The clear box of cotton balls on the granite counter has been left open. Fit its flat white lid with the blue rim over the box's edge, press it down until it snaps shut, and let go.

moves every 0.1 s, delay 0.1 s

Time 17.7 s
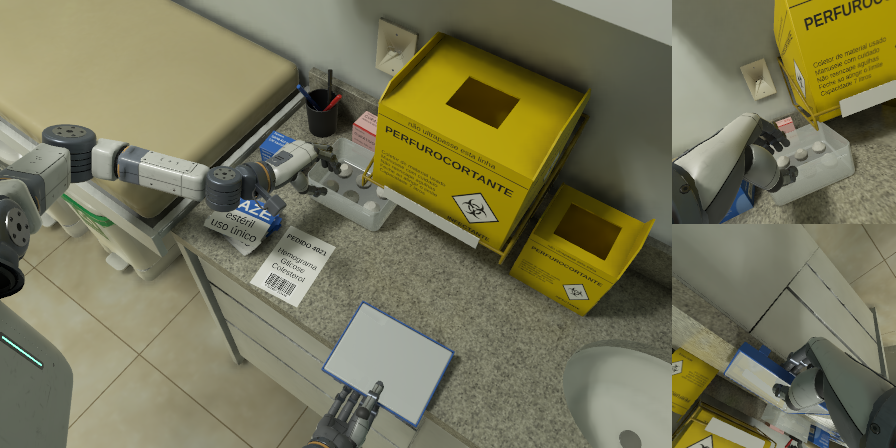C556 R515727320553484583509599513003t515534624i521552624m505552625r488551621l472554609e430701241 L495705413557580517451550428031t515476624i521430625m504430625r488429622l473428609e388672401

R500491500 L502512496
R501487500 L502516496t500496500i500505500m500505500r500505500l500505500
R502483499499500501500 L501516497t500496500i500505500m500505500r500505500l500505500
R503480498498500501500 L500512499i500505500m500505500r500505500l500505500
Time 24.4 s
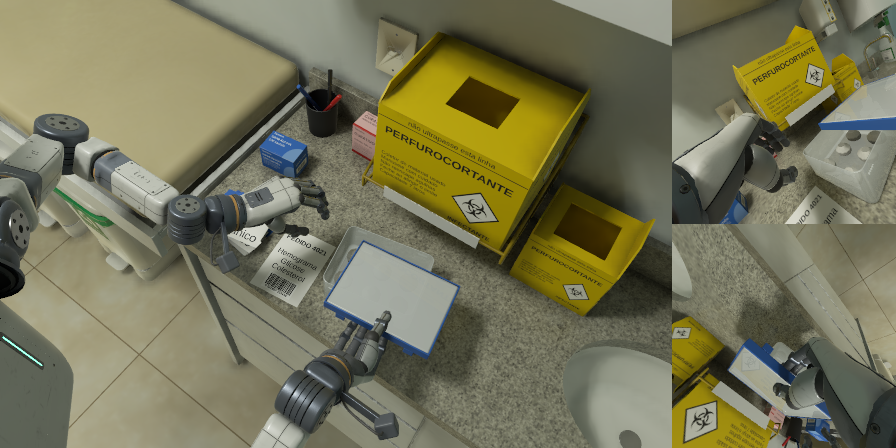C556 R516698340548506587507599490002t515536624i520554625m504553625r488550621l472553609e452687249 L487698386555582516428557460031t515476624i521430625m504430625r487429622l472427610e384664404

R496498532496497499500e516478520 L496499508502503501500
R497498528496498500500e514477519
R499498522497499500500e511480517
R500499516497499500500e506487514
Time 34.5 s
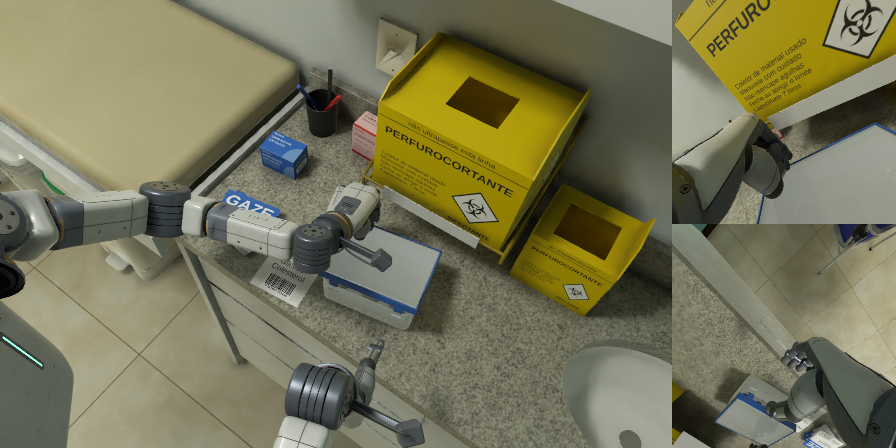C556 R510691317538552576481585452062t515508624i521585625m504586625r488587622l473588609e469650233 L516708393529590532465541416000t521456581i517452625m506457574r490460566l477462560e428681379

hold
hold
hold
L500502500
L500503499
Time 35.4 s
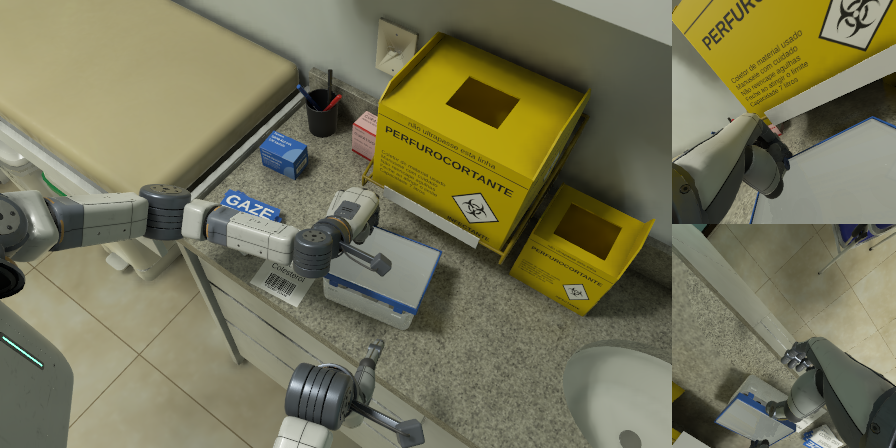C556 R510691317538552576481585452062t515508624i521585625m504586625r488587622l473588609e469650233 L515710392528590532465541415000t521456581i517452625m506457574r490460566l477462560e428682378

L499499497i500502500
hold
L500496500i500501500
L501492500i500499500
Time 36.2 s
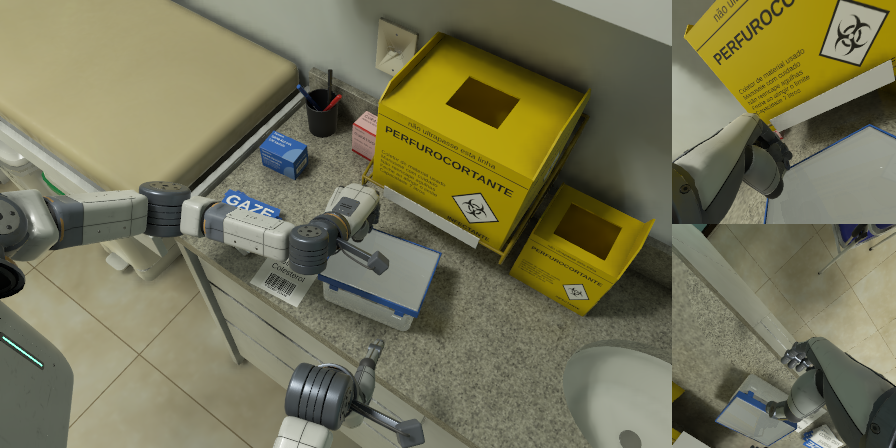C556 R510691317538552576481585452062t515508624i521585625m504586625r488587622l473588609e469650233 L515704388529591529459540418000t521456580i517452624m506457574r490460566l477462560e428681379

L501496476499516503500
L501497474499517503500e495497507
L502500471499518503500e496497506
L502501472500516502500
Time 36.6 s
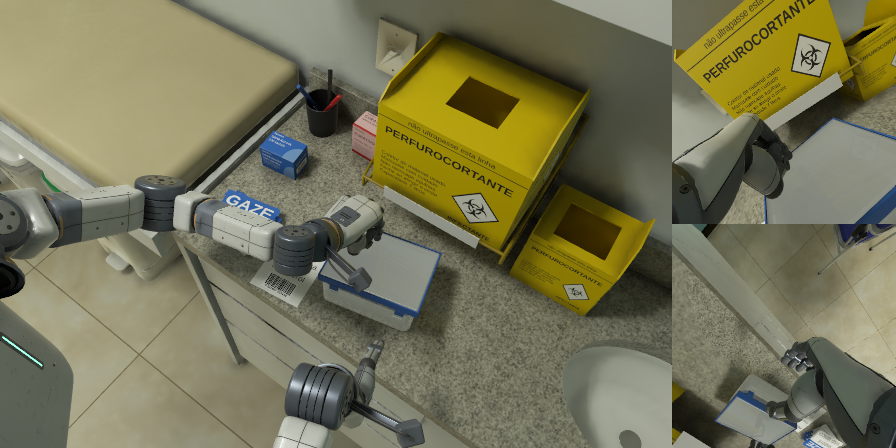C556 R510691317538552576481585452062t515508624i521585625m504586625r488587622l473588609e469649233 L516703378531593522441536428000t521456580i517452624m506457574r490460566l477462560e426680381

L501502476500513502500
L501501482500510501500
L501501491
hold
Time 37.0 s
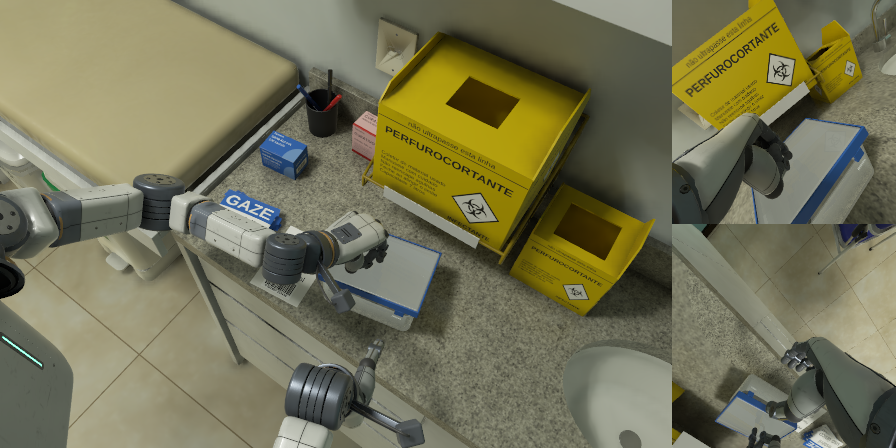C556 R510691317538552576481585452062t515508624i521585625m504586625r488587622l473588609e469649233 L516704369532593516428535440000t521456580i517452624m506457574r490460566l477462560e425680382

hold
hold
L502499498500504500500
L504497494500509500500
L507495490500514500500
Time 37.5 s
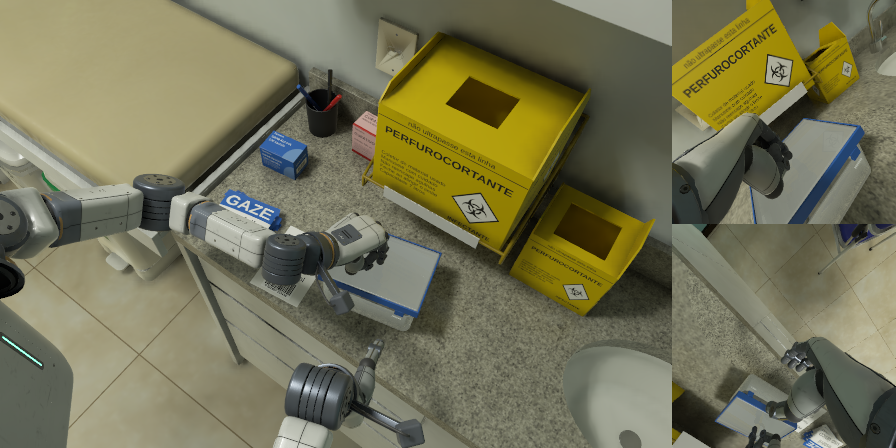C556 R510691317538552576481585452062t515508624i521585625m504586625r488587622l473588609e469649233 L516704368532593515427535442000t521456580i517452624m506457574r490460566l477462560e425680382

L509494488500517501500
L510495487500519501500
L510497486500519500500
L512499484500519500500
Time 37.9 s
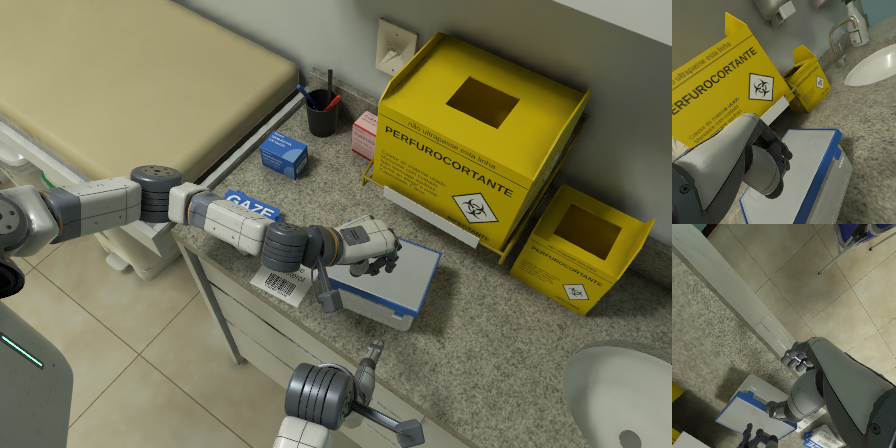C556 R510691317538552576481585452062t515508624i521585625m504586625r488587622l473588609e469649233 L520702363534594507414534462000t521456580i517452624m506457574r490460566l477462560e425678385

L514501482500519500500
L511504485499514500500
L506505490499509500500
R500500500 L501504494
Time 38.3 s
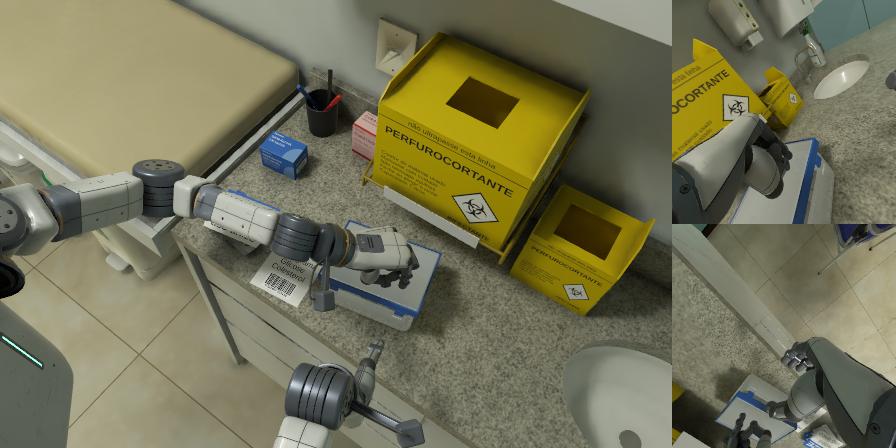C556 R510691317538552576481585452062t515508624i521585625m504586625r488587622l473588609e469649233 L525702355535594498407534485000t521456580i517452624m506457574r490460566l477462560e427676385

L499503496
L497503497
L496502498500500500500i499497501e497498504
L496502499i500501500e497498504
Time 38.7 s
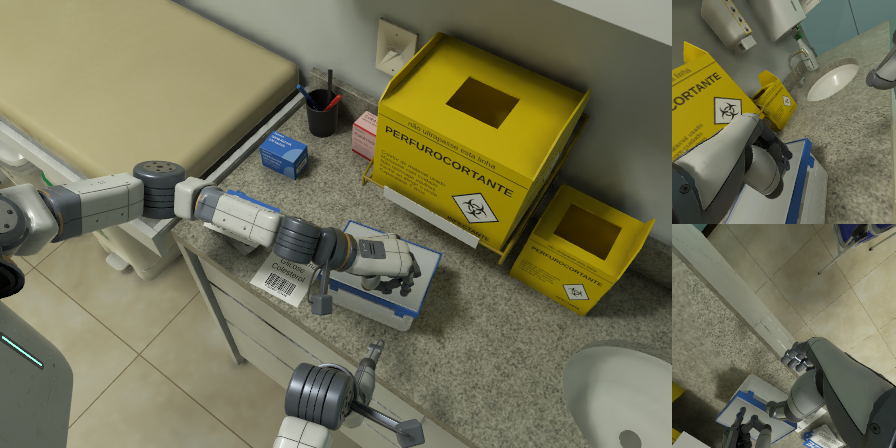C556 R510691317538552576481585452062t515508624i521585625m504586625r488587622l473588609e469649233 L525703353535594497407534488000t521456580i517452624m506457574r490460566l477462560e427676385

L496501499i500501500
L496502499
L497501499
hold
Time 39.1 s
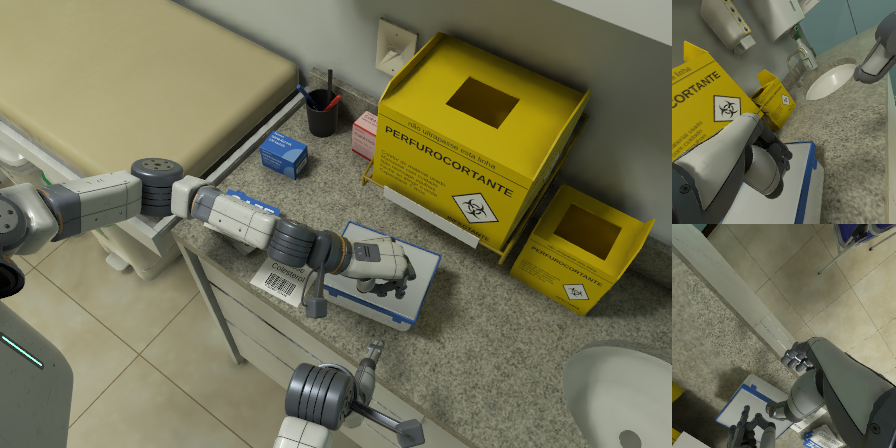C556 R510691317538552576481585452062t515508624i521585625m504586625r488587622l473588609e469650233 L523704353535594497407534488000t521456580i517452625m506457574r490460566l477462560e426676386

hold
hold
L497500508
L493501516
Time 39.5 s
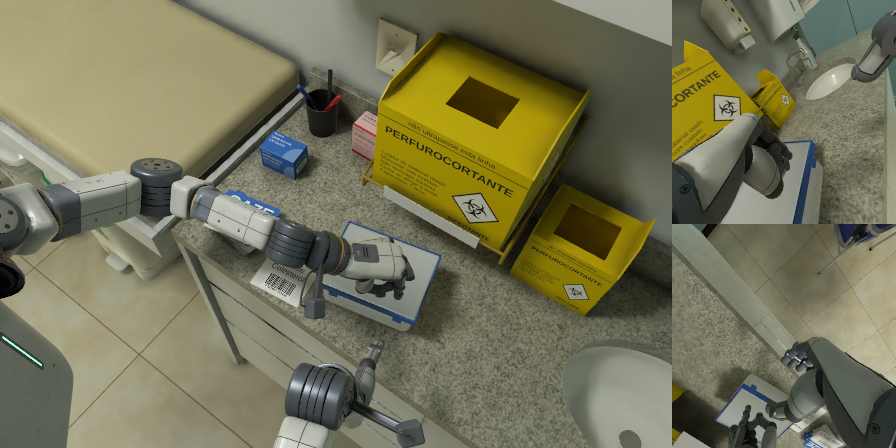C556 R510691317538552576481585452062t515508624i521585625m504586625r488587622l473588609e469650233 L523704353535594497407534488000t521456580i517452625m506457574r490460566l477462560e425676386

L488501525
L485501530
L486503528500499499500
L489505522
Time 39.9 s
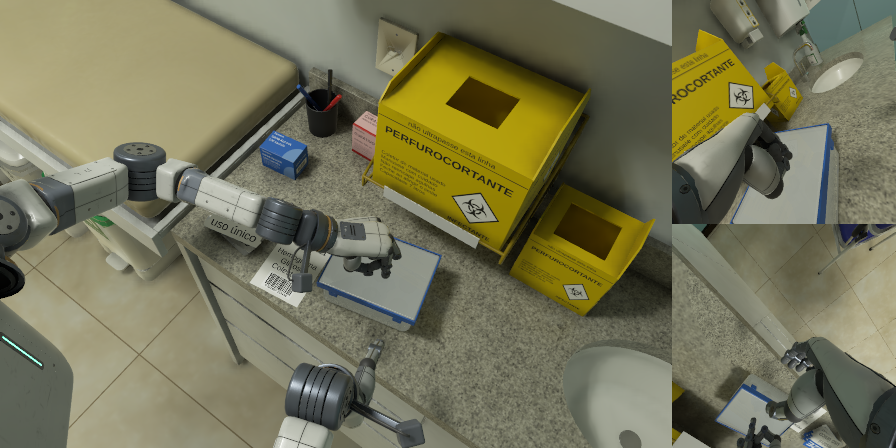C556 R510691317538552576481585452062t515508624i521585625m504586625r488587622l473588609e469650233 L518705364535594497407534488000t521456580i517452625m506457574r490460566l477462560e418674393

L494506513
L498506504
L500507501
L500506500
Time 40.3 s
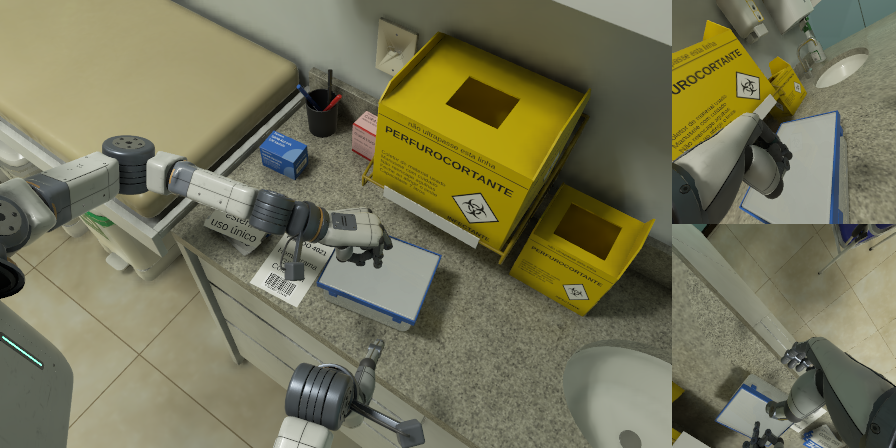C556 R510691317538552576481585452062t515508624i521585625m504586625r488587622l473588609e469650233 L515707369536593497407535488000t521456580i517452625m506457574r490460566l477462560e414673395

L500507500
L500508500
hold
hold
hold
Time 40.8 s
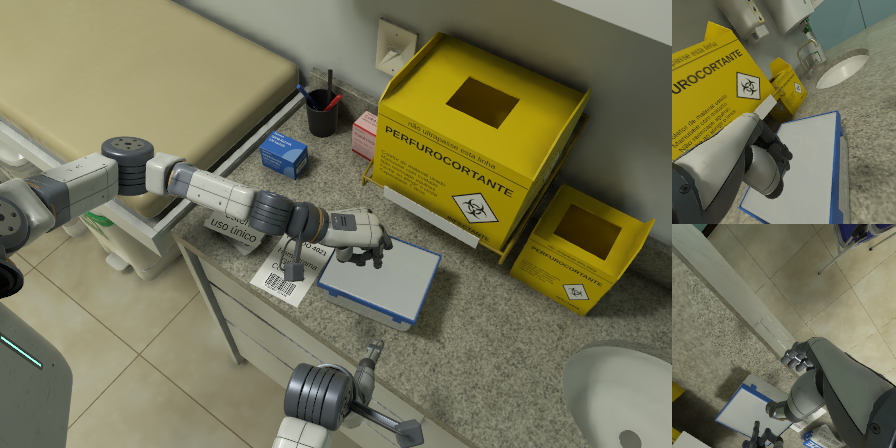C556 R510691317539552576481585452062t515508624i521585625m504586625r488587622l473588609e469649233 L516707369537593497408536488000t521456580i517453624m506457574r490460566l477462560e413673395

L500510500i500499500
L500513500
L499515500
L499517500i499497501
L499518500i499496501
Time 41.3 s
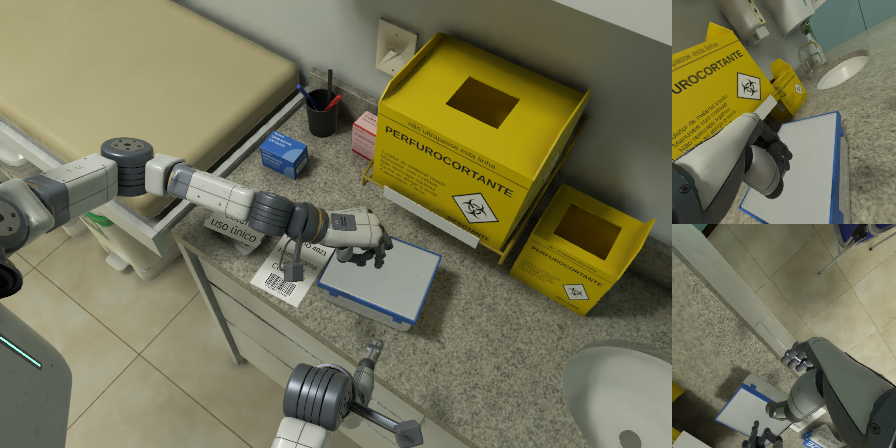C556 R509691316539552576481586452062t515508624i521585625m504586625r488587622l473588609e469649233 L516707369538593497408537488000t521456580i517452624m506457574r490460566l477462560e413674395

L499519499i499497501
hold
L499520500499500504500i499495502
L499521500i499497501
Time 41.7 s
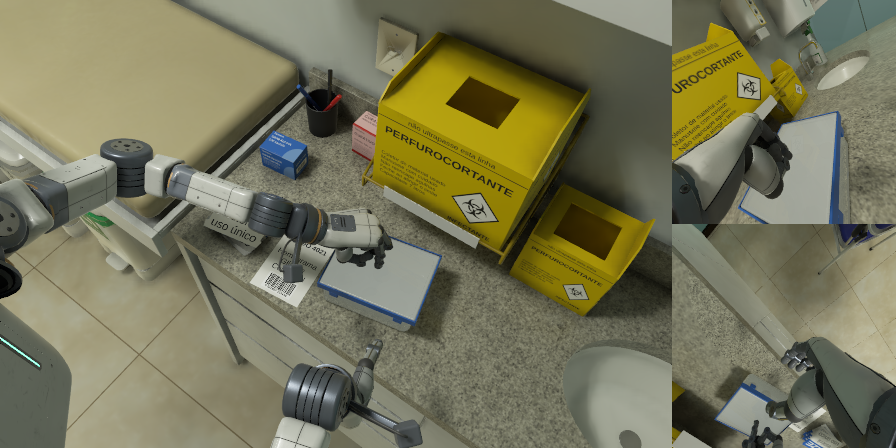C556 R509691316539552576481586452062t515508624i521585625m504586625r488587622l473588609e469650233 L516708369538592497408538488000t521456580i517452624m506457574r490460566l477462560e413674395

Li500498501
Li500499500
hold
L499522499i500501500
Li500499500
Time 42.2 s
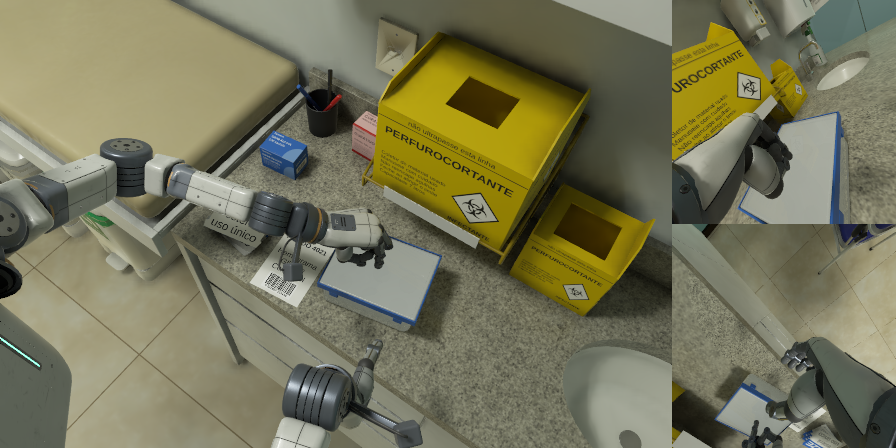C556 R509691316539552576481586452062t515508624i521585625m504586625r488587622l473588609e469650233 L516708369539592496408538488000t521456580i517453624m506457574r490460566l477462560e413674395

Li500499500
Li500501500
Li500499500
L498523499i500499500
L499525499i500498500
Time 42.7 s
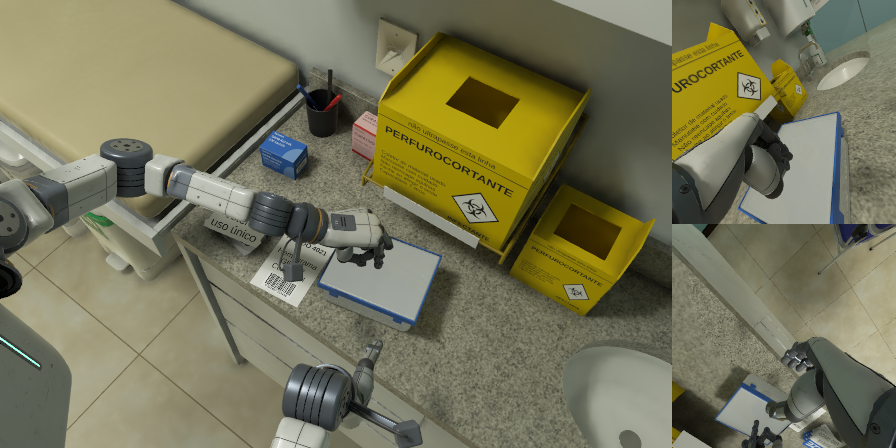C556 R509691316539552576481586452062t515508624i521585625m504586625r488587622l473588609e469650233 L516708369539592496408538488000t521456580i517454624m506457574r490460566l477462560e413674395

L499525499i500499500
Li500499500
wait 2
Li500498500
hold
Li500497501
Li499497501
hold
L498522499i499496501
L498515499
L499509499i499496501
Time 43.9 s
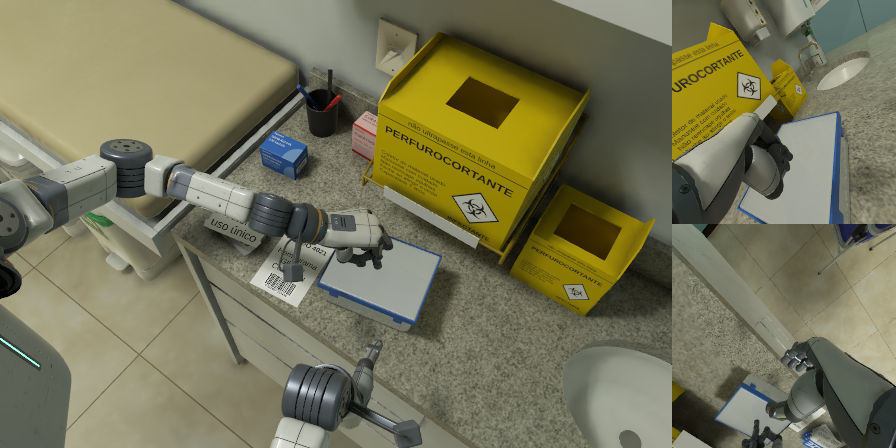C556 R509691316539552576481586452062t515508624i521585625m504586625r488587622l473588609e469650233 L516708369539592496408538488000t521456580i517454624m506457574r490460566l477462560e413674395

L499504500i499496501
L499500500i499495501
L499499500
L499499501i499495502
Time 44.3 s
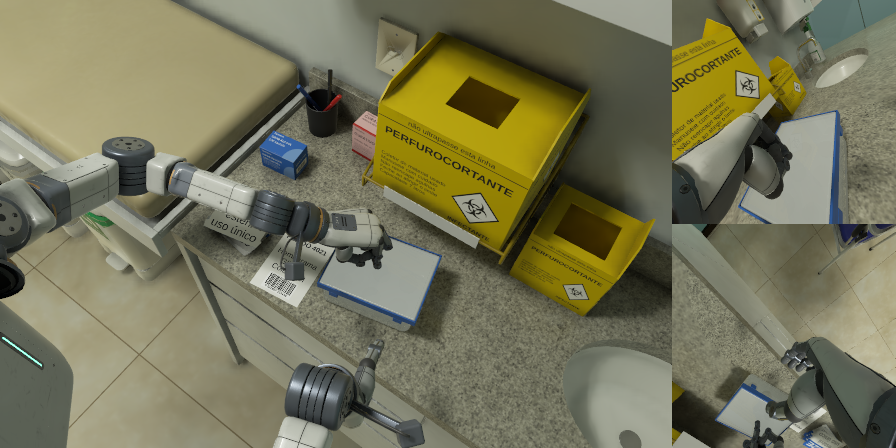C556 R510691317538552576481585452062t515508624i521585625m504586625r488587622l473588609e469650233 L515708369535593496407535488000t521456580i517452624m506457574r490460566l477462560e413673395

hold
L500500501
L499500501i500502499
Li501504499
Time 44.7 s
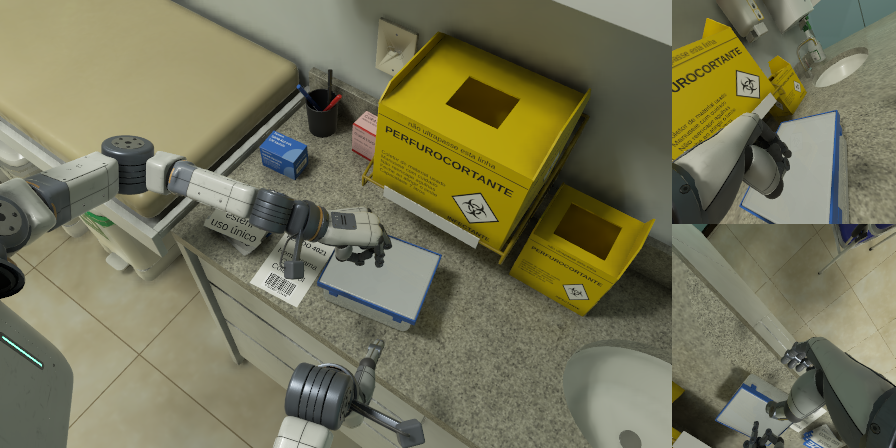C556 R510691317538552576481585452062t515508624i521585625m504586625r488587622l473588609e469649233 L515707369535594496407534488000t521456580i516448626m506457574r490460566l477462560e413673396

hold
hold
L500496500
L498491500
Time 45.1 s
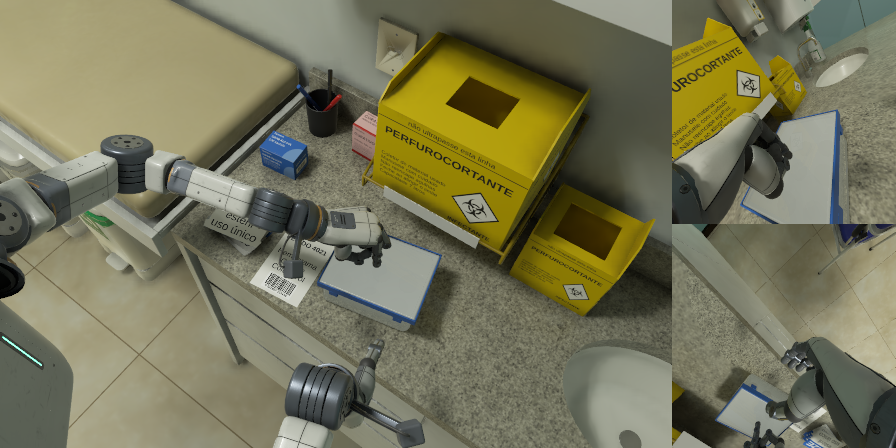C556 R510691317538552576481585452062t515508624i521585625m504586625r488587622l473588609e469649233 L515707369535594496407534488000t521456580i517451625m506457574r490460566l477462560e413673396

L493481500501500498500
L487474500501501497500
L479468501501501495500
L472465503501501493500
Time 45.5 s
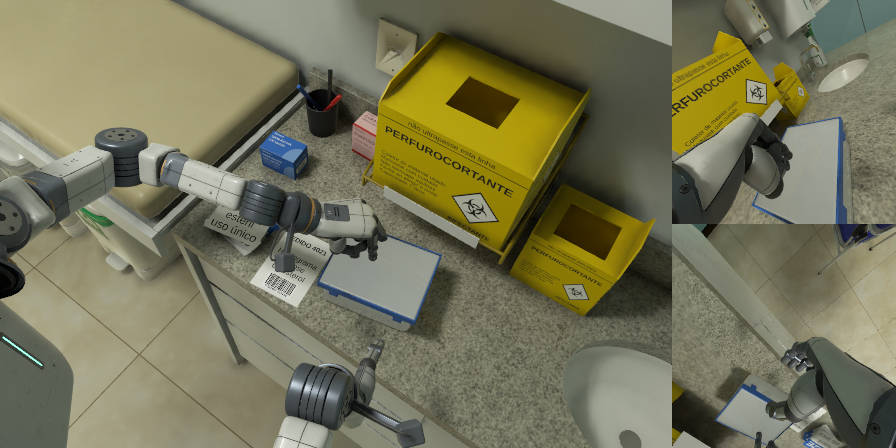C556 R510691317538552576481585452062t515508624i521585625m504586625r488587622l473588609e469649233 L512700369537593497408537488000t521456580i517452625m506457574r490460566l477462560e410670398

L466467504501502491500
L462469505502503490500
L462474505502502491500
L463476505501502491500
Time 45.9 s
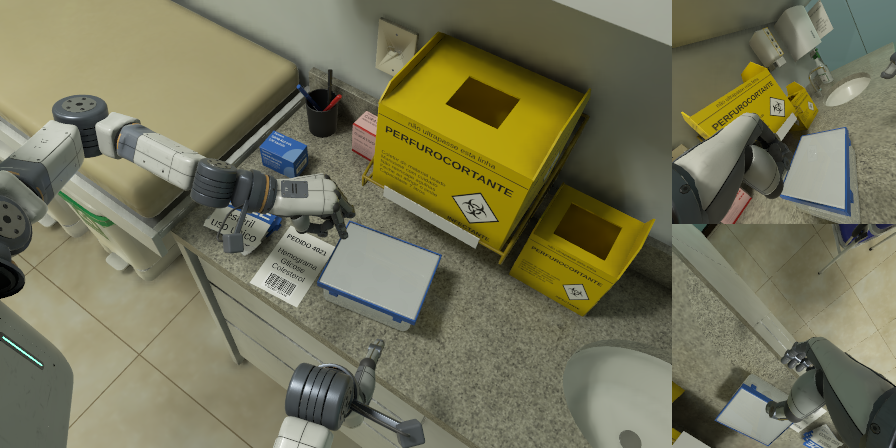C556 R510691317538552576481585452062t515508624i521585625m504586625r488587622l473588609e469650233 L498685371549587498413549492000t521456580i517452625m506457574r490460566l477462560e395658406

L470482503501502493500
L479488500501503496500e483450498
L488494501e489476497
L495498502e496490498
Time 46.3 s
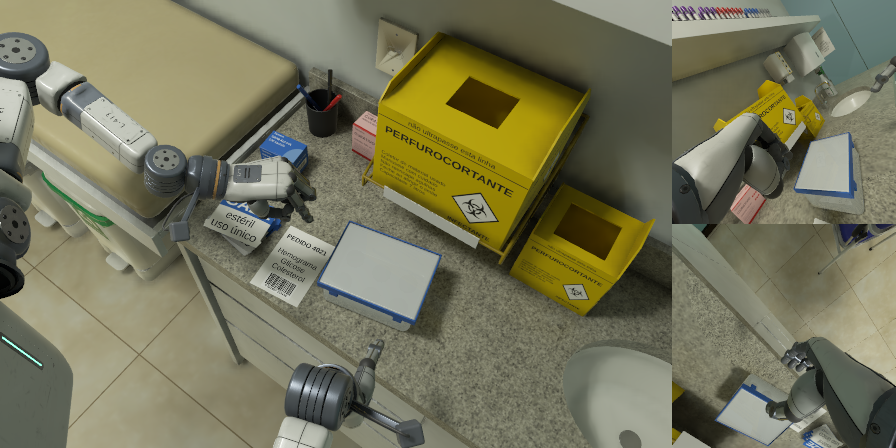C556 R510691317538552576481585452062t515508624i521585625m504586625r488587622l473588609e469650233 L486676372558581498419558496000t521456580i517452625m506457574r490460566l477462560e383633408

hold
L500501500500500500500
hold
hold
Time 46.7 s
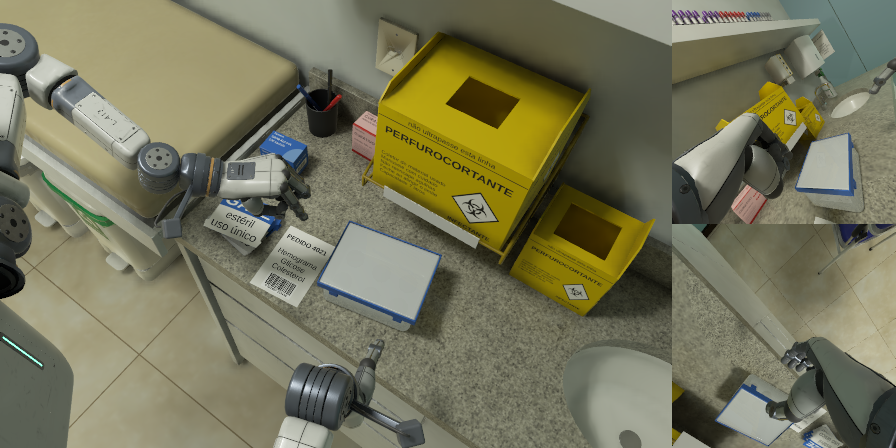C556 R510691317538552576481585452062t515508624i521585625m504586625r488587622l473588609e469650233 L484676373559581498419559496000t521456580i517452625m506457574r490460566l477462560e382630408

hold
hold
hold
hold
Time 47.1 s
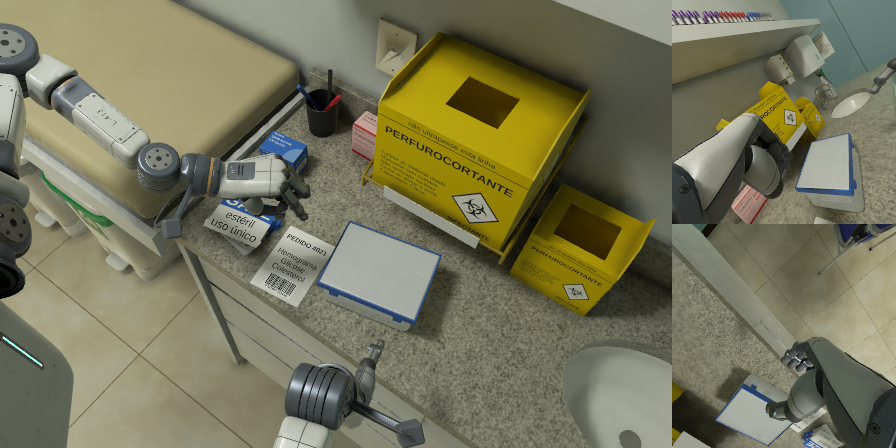C556 R510691317538552576481585452062t515508624i521585625m504586625r488587622l473588609e469650233 L484676373559581498419559496000t521456580i517452625m506457574r490460566l477462560e382630408

hold
hold
hold
hold
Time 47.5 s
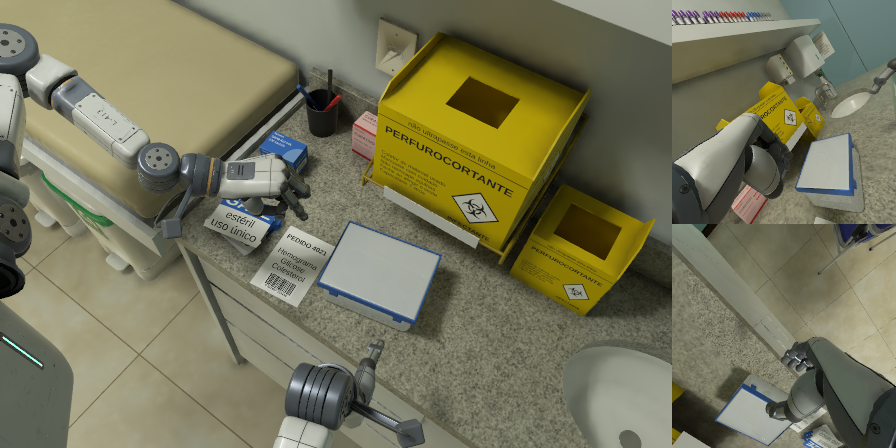C556 R510691317538552576481585452062t515508624i521585625m504586625r488587622l473588609e469650233 L484676373559581498419559496000t521456580i517452625m506457574r490460566l477462560e382630408

done
